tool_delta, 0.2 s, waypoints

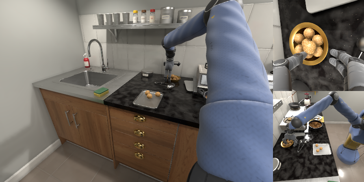R 295 377 1049, 12 96 26, -38 28 -88, 73, tips 0 -49 177, 15 46 178, -15 47 178. Base. Head -43 26. Camera 422, 0 44 90, 100 0 0

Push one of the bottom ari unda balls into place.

R501500501500500500499t500500500i500500500m500500500 B500500500 E501501
